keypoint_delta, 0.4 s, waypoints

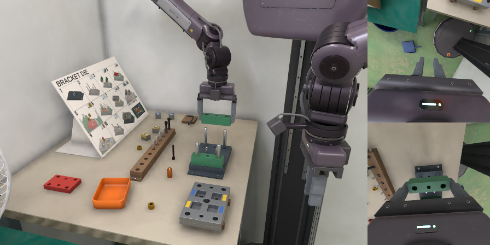R 108 406 982, 1 100 -1, 96 -1 -27, 100. L 247 368 497, -1 100 0, 14 0 99, 24. Camera 531, 0 39 92, 100 1 0

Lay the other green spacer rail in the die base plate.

R494504480512499505491499504 L500500499500500501500500501
